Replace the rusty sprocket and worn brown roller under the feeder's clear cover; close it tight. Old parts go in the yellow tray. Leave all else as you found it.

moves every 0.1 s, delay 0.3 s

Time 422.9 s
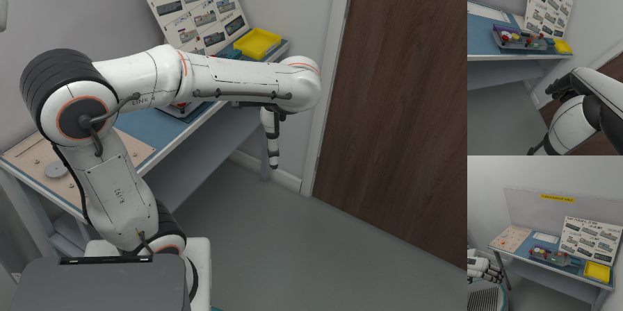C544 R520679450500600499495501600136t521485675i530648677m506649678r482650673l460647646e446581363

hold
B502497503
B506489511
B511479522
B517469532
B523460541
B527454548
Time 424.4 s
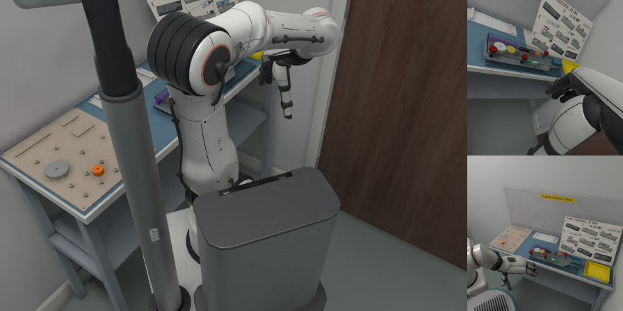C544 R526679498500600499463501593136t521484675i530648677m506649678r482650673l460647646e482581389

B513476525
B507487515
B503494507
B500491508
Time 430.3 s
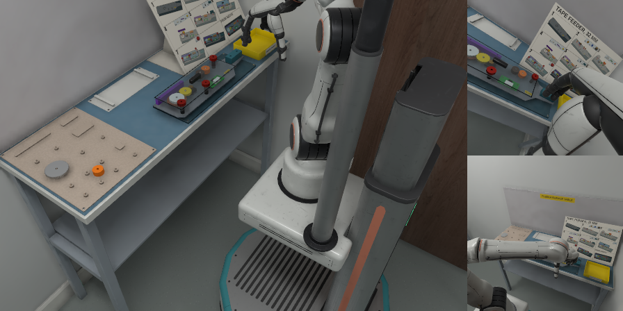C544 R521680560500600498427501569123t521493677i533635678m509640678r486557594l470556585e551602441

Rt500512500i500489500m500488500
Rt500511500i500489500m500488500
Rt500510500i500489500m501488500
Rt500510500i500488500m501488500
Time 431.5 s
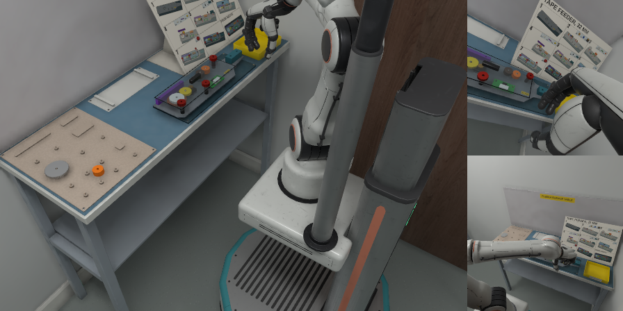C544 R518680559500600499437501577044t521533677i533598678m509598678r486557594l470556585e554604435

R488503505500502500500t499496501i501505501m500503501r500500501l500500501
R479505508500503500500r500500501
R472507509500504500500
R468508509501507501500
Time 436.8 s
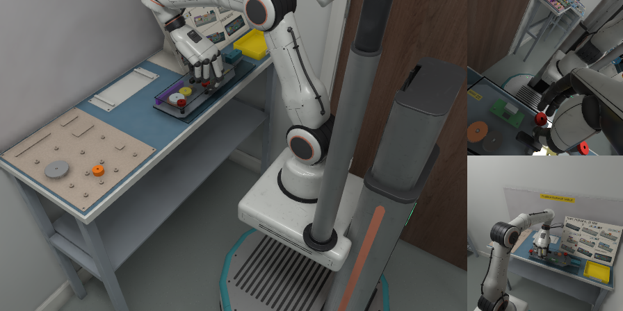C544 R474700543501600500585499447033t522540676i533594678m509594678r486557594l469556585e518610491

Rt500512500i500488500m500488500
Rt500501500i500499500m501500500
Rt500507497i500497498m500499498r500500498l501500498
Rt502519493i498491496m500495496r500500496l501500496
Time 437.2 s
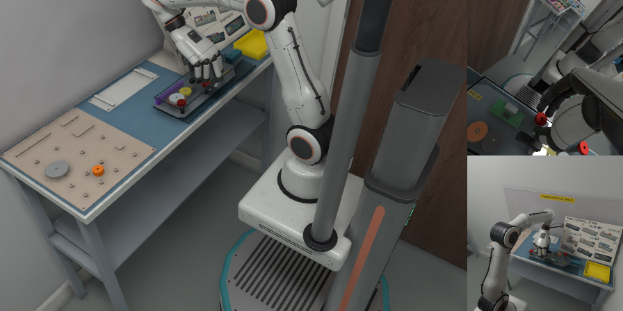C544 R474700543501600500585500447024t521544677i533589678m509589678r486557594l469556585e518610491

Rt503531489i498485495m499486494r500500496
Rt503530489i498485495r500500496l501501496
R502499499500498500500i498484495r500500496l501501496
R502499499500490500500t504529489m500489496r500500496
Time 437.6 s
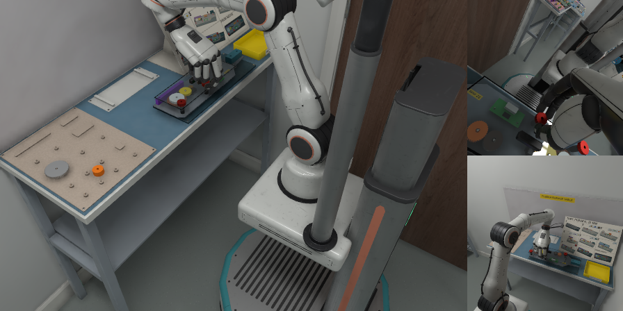C544 R473700543501600500585500447017t521548675i533587677m509585676r486557591l470556582e518610491

R502499500500481500500i497485495m500490496r500501496l500501497
R501499499500473500500r500501496l500501497
R501499499500467500500
R501499499500461500500r499501496l500501497
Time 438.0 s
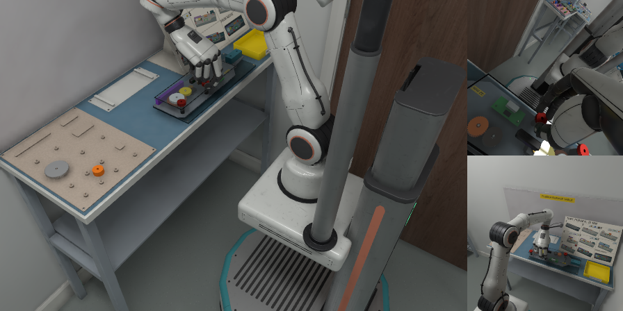C544 R473700543501600500590500456015t521549676i534586677m509584676r486557586l470557578e518610491

R501499499501458500500
R501499500501457500500
R501499500501457500500r500502498l500501498
R500498500501461500500
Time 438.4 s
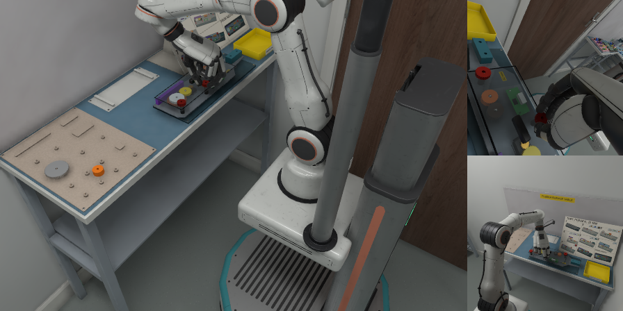C544 R474700543500600499600500507015t521549676i534586677m509584676r486558582l469558574e522606483

R500498500501465500500
R500499500500471501500
R500499500500477501500
R500498500501487501500
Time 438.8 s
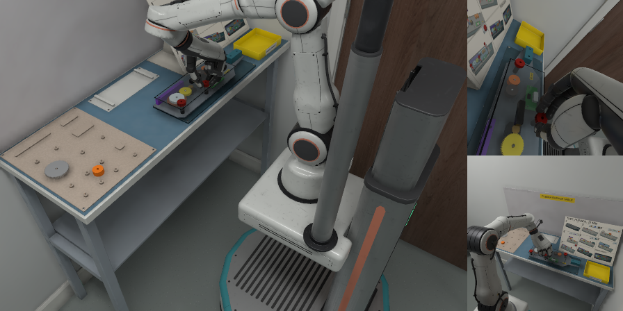C544 R474700543501600500577499564015t521549675i534586678m509584676r486560580l469560572e535601472

R499499500501496501500
hold
hold
R500499501500501500500t502515496i498492498m500494498
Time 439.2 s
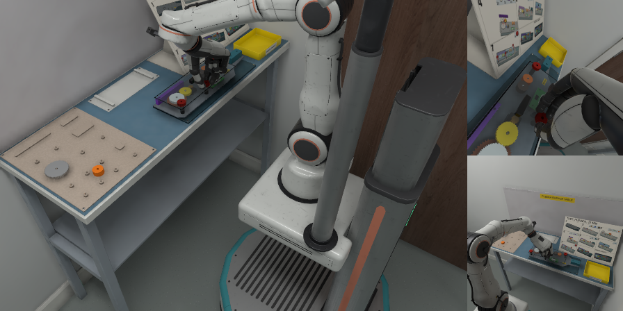C544 R474700543501600500555499583015t521549675i534587678m509585676r486560580l469560572e545599467

R500498502t501500500i500499500m500499500
R501499503t500499500i500501500m500501500
R501499503t500499500i500502500m500502500
R502499503t500500499i500503500m500503500
R503499504t501499499i500503500m500503500
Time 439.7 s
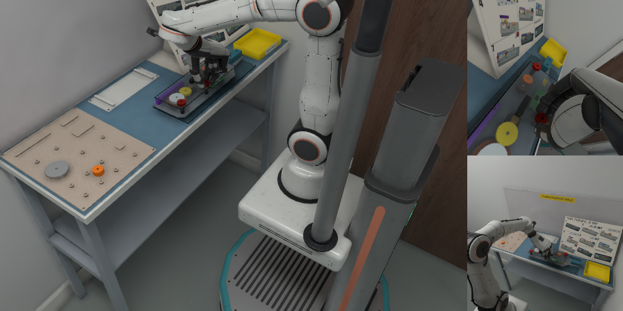C544 R474700543501600500555499583018t521547676i534587678m509585677r486560580l469560572e545599467

R504499505t501492500i500508500m500509501r500500504l501498504
R505499505500501500500t501492500r500498505l500498504
R509499504500505500500t502493500m500507501r500496506l501497508
R514499503500510500500t502496500r500498507l500499505
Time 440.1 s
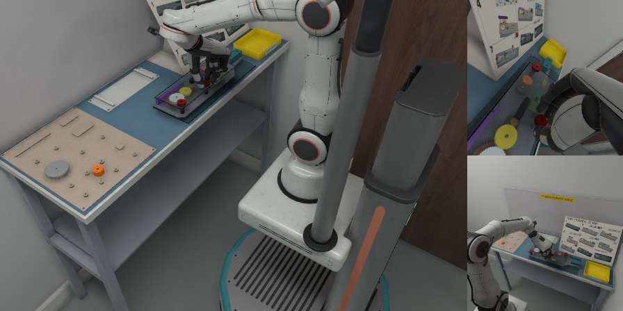C544 R475700544501600500555500583026t520542676i534590678m509589677r486560580l469560572e545599467

R518499504500512500500l501500505
R521500506500512500500r500500506l500500502
R525500510500511500500t500509499r500500503l500500502
R524500515500511499500t502513499r500500503l500500502
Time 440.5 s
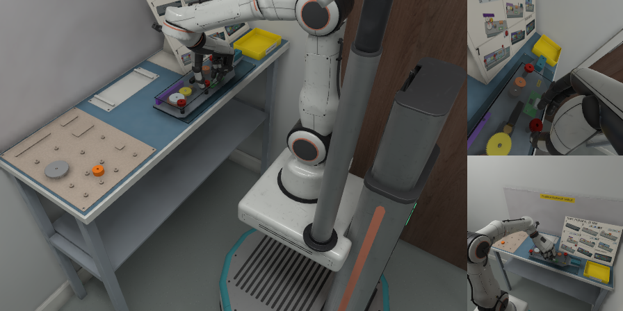C544 R479700546501600500563500577047t523528677i534597678m509597678r486557588l469557580e545599467

R507499522501512499500t505514499r500500502l501500502
R489500523500512499500t501506500
R480500507500512499500t500501500l501499501
R480500489500512500500t499498500l500499501
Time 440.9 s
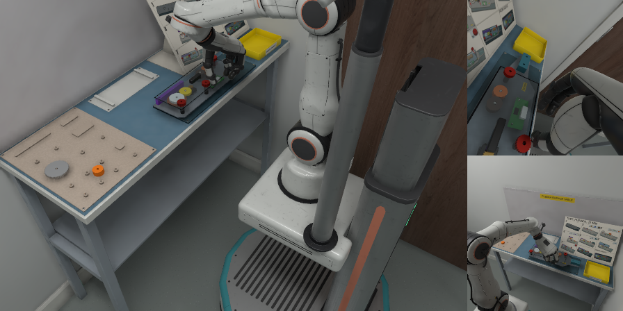C544 R488699551500600500575500566041t521534676i534597678m509597678r486557592l469557583e545599467

R484500480501511500500
R489500479500511500500t498495501
R497500478499511501500t494491502
R506501478499511500500t490491502
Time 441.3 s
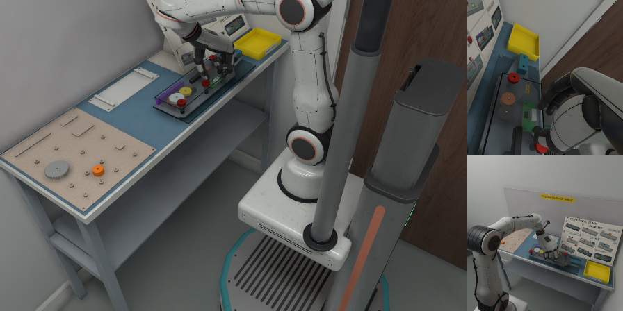C544 R480699552501600500586499551034t525542675i534597678m509597678r486557594l470556584e535601475

R516502482499510500500t488496500
R522501490499510500500t489504499
R528500496499511500500t494508499
R529500502499511500500t500510499
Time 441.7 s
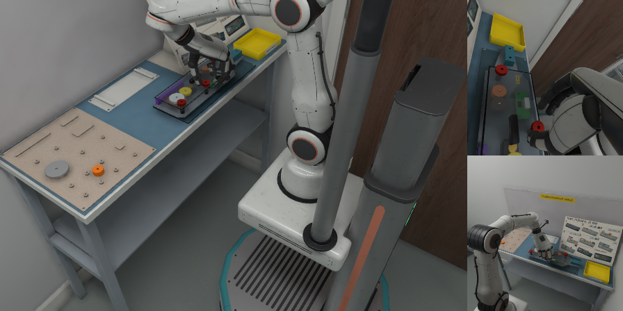C544 R479699544501600501593499536048t524528678i534597678m509597678r486557594l469556584e532602475

R518500515499511500500t503507499
R502499525499512499500t505503500
R486500516500512499500t505500500
R477500499500511499500
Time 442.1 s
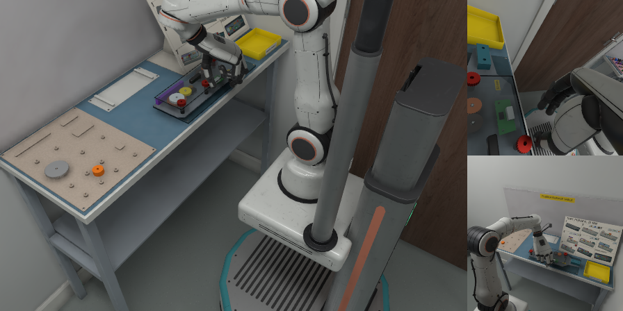C544 R490699543500600500598500520041t516535677i534597678m509597678r486557594l469556584e537601473

R477500490500510500500
R480500488500511501500t498494501
R487500482500511501500t494490502
R495500477499510501500t490490501
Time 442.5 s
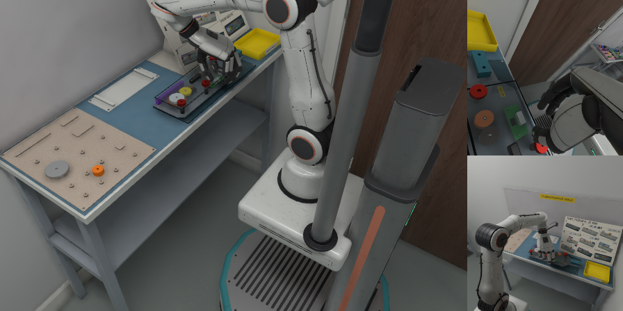C544 R483699548501600500600499503033t525543675i534597678m509597678r486557594l469556584e528604481

R506500477499511500500t488496500
R515500481500511500500t490504499
R522500484499510501500t495508499
R526499488499511501500t500510499
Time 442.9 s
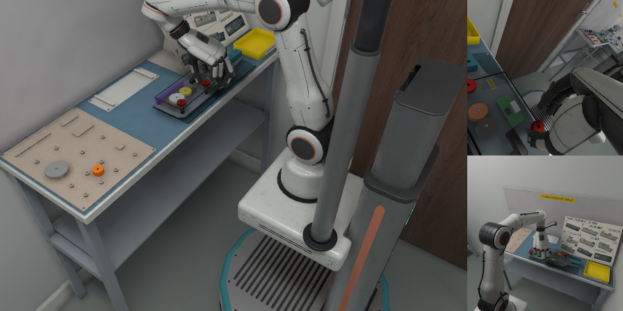C544 R479699541501600500599499486048t523527678i534597678m509597678r486557594l469556584e525605483

R523499505499511500500t503507499
R514499520499511499500t505503500
R497500521499511499500
R480500512500511500500t503499500
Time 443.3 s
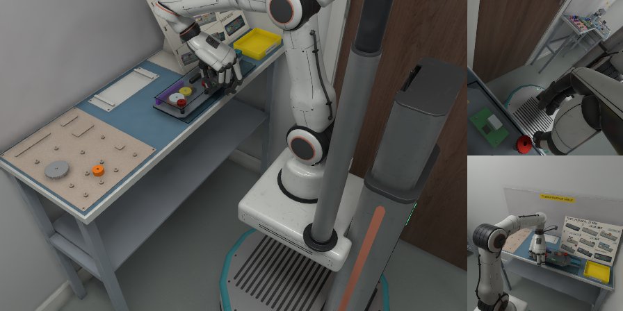C544 R487699536500600500595500469041t516535676i534597678m509597678r486557594l469556584e530603480

R475500503501511500500t501499500
R477500500501510500500
R476500500500506501500t494490502
R475502500t491491502
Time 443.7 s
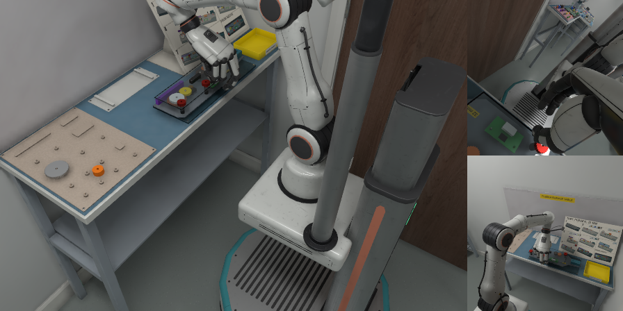C544 R484699543501600500589499454033t525543675i534597678m509597678r486557594l469556584e526606486

R485501500t492495501
Rt498499500
hold
R500500499t499494500
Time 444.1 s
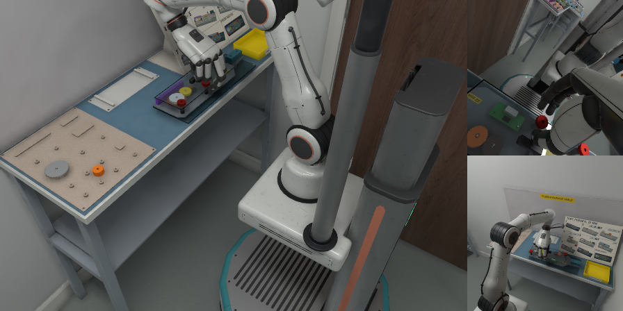C544 R474700543501600500584499446038t522538677i534597678m509597678r486557594l469556584e519610491

R501499498
R506499490t499493501
R511498482
R513497480t501499500
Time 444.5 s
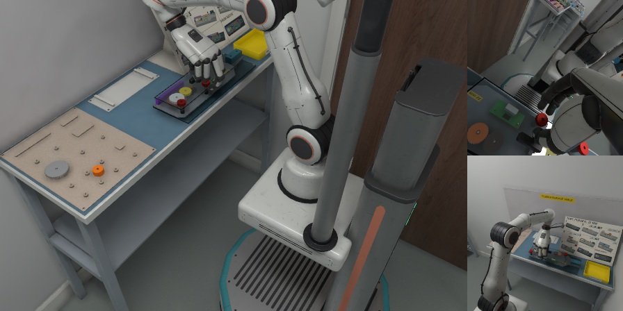C544 R474700544501600500584499446037t521539676i534597678m509597678r486557594l469556584e518610492

R515498482t502503500
R519499481t503508499
R525499484t504511499
R526499503t505510499
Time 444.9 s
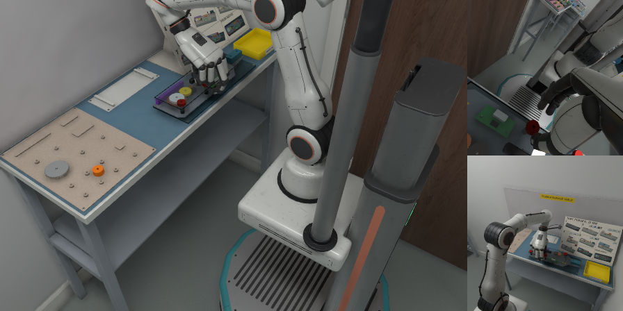C544 R478699537500600500585500447049t519527677i534597678m509597678r486557594l469556584e523607487

R521500522t501503500
R503500526t500499500
R484500519
R477500510
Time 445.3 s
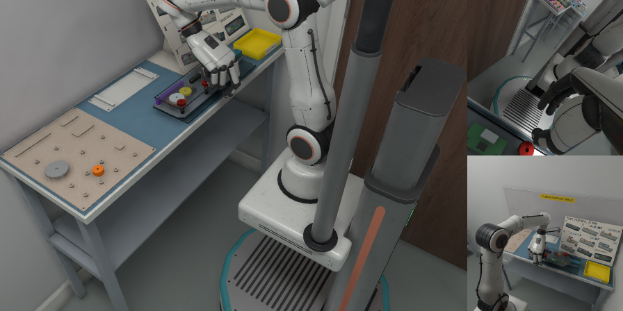C544 R487699535500600501585501447038t522538676i534597678m509597678r486557594l469556584e530604482

R478499504t498493501
R481500494t493490502
R486500485t489488502
R496500479t486493501
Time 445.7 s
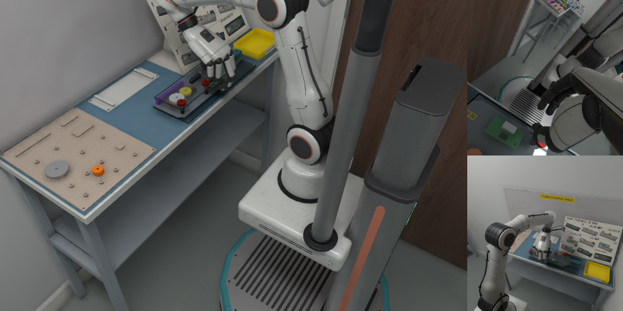C544 R482699543501600500584499446032t528544675i534597678m509597678r486557594l469556584e524607488

R508499478t488503499
R519499479t494508499
R524499483t499510499
R525499503t503507499
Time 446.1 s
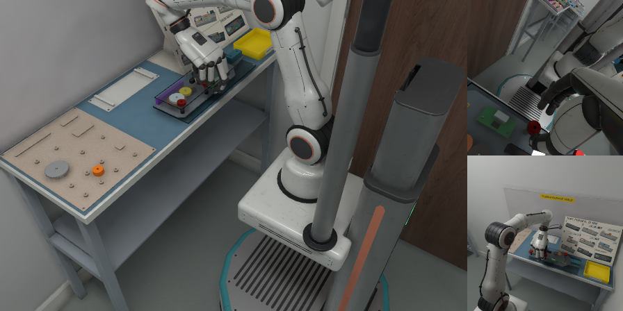C544 R478699537501600500585500447050t518525678i534597678m509597678r486557594l469556584e522607487

R521499522t505503500
R502500525t506501500
R483500518
R477500510
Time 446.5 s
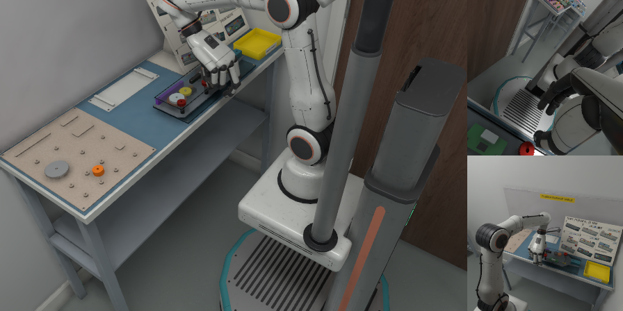C544 R488699535500600501585500447040t516536676i534597678m509597678r486557594l469556584e530604482

R478500505t499492501
R481500494t494488502
R485500484t490487502
R495500479t486491501
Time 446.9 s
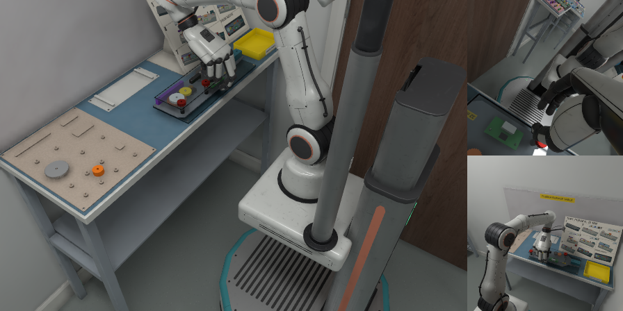C544 R482699543501600500584499446030t528545675i534597678m509597678r486557594l469556584e524607488

R507500478t487502499
R519499479t493507499
R524499483t499509499
R525499502t503508500
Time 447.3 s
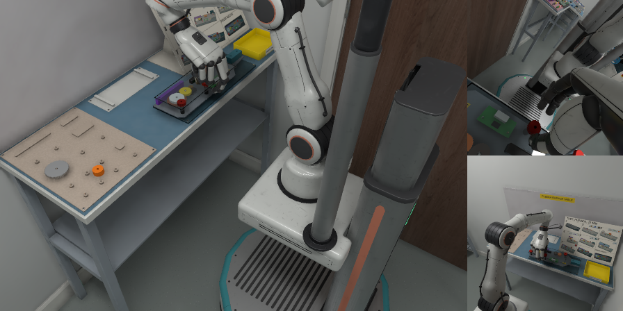C544 R478699537501600500585500447051t519525678i534597678m509597678r486557594l469556584e522607488

R521499521t505504500
R502500525t505502500
R483500519t504500500
R476500510
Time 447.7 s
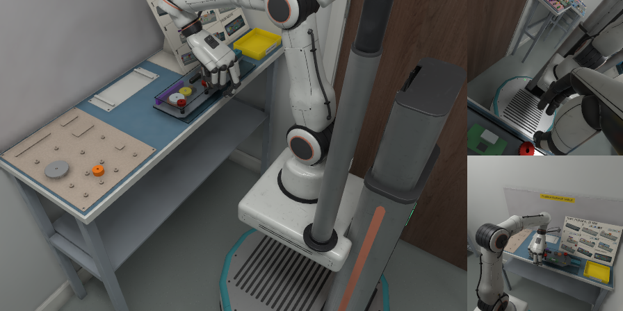C544 R488699535500600501585500447041t516535677i534597678m509597678r486557594l469556584e530604482

R477500506
R475501503t494489502
R474502501t490487502
R483501500t490492501
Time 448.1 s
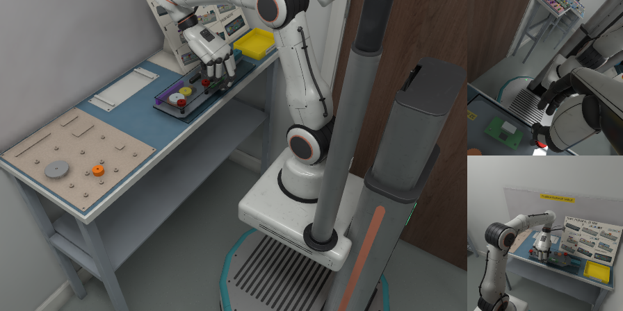C544 R482699543501600500584499446031t528544675i534597678m509597678r486557594l469556584e524607488

Rt498499500
R499499499
R499500499
Rt500501500i500497500m500497500
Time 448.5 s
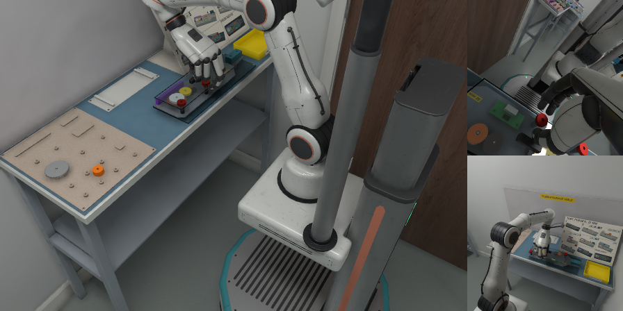C544 R474699544501600500585499447038t520538676i534597678m509597678r486557594l469556584e518610492

Rt500507500i500492500m500492500
Rt500510500i500488500m500488500
Rt501510500i500489500m500489500
Rt501506499i499497499m500497499r500500499l501500499
Rt502514495i498494497m500495496r500500496l501501497
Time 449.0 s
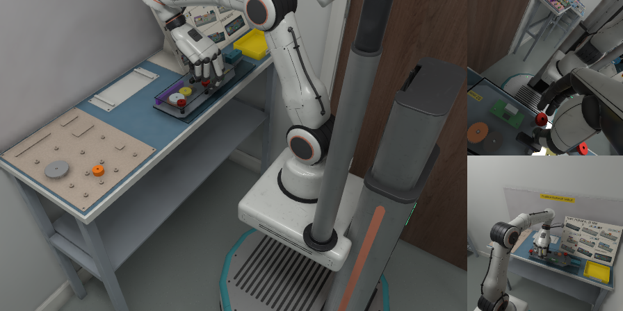C544 R474699544500600500585500447033t521540676i534594678m509594678r486557594l469556584e518610491

Rt503524491i497489495m499490494l501501496
Rt503525491i498487496m499489495r500500496
R501498499500498500500t503525491i498486496m499488496r500500496l501501497
R501498499500490500500m500489496r500500496l501501497
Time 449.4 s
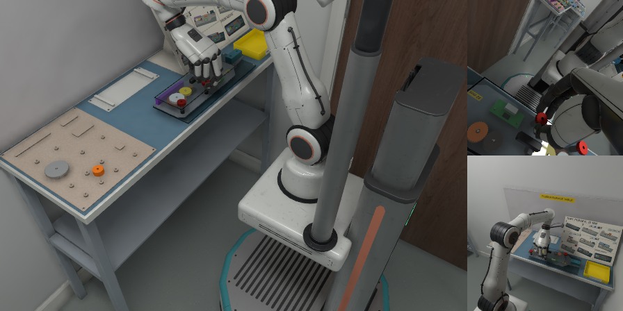C544 R474699544500600500585500447018t521547676i534587678m509587677r486557593l470556583e518610491

R501498499500481500500r500501496l500501497
R501498499500473501500t502522492i498488496m500491496r500501496l500501497
R501498499500468500500t502525491i497486495m500490496r499501496l500501497
R501498499501463500500t501525491r499501496l500501497
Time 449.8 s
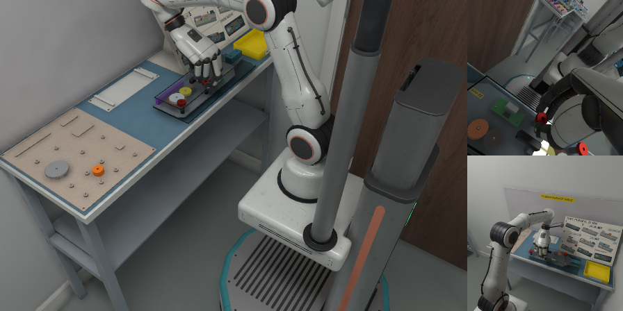C544 R474699543501600500588499453015t522549675i534586678m508584677r486557587l470557579e518610491

R501499500501459500500l500501497
R501498499501455500500r500502498
R501498499500452500500
R501498500501452500500
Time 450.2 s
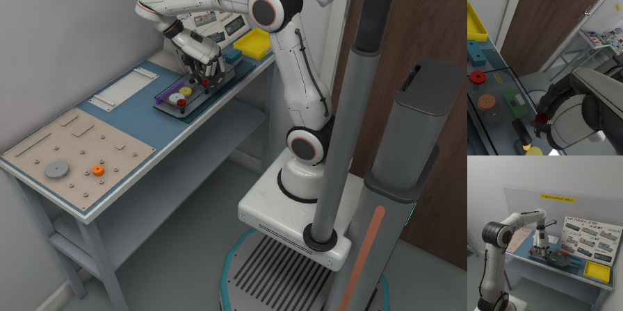C544 R474699543500600499600500498015t522549675i533586678m508585677r486558583l470559575e522606483

R501498500501452501500r499502498l500500499
R501498500501452501500
R500498500501452501500
R500498500501454501500
